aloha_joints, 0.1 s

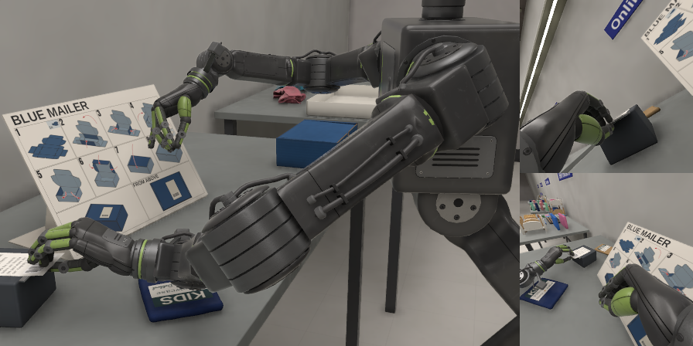R joints 63 60 -59 104 97 -50 23, 499 -158 187, -16 56 -81, 92 38 8, 0, tips 14 41 124, 21 51 126, 4 49 125, -13 51 122, -28 88 109. L joints 63 39 -104 95 -43 -75 121, 614 178 78, 87 6 -50, -50 -3 -87, 0, tips 17 -42 123, 22 -55 121, 4 -56 120, -12 -71 122, -27 -73 109. Torso joints 374. Base. Camera 210 932 466, 10 -95 -30, -99 -10 -1
[1.099, 0.678, -1.823, 1.652, -0.754, -1.313, 2.117, 0.00, 0.017, -0.042, 0.123, 0.022, -0.055, 0.121, 0.004, -0.056, 0.120, -0.012, -0.071, 0.122, -0.027, -0.073, 0.109, 1.101, 1.040, -1.027, 1.809, 1.700, -0.878, 0.398, 0.00, 0.014, 0.041, 0.124, 0.021, 0.051, 0.126, 0.004, 0.049, 0.125, -0.013, 0.051, 0.122, -0.028, 0.088, 0.109, 0.374, 0.000, 0.000, 0.000]

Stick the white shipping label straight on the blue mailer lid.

[1.101, 0.680, -1.821, 1.657, -0.750, -1.312, 2.114, 0.00, 0.017, -0.049, 0.121, 0.021, -0.052, 0.120, 0.004, -0.053, 0.119, -0.012, -0.071, 0.122, -0.027, -0.072, 0.109, 1.101, 1.039, -1.027, 1.809, 1.700, -0.879, 0.398, 0.00, 0.015, 0.044, 0.123, 0.021, 0.049, 0.125, 0.004, 0.049, 0.125, -0.013, 0.051, 0.122, -0.028, 0.088, 0.109, 0.374, 0.000, 0.000, 0.000]
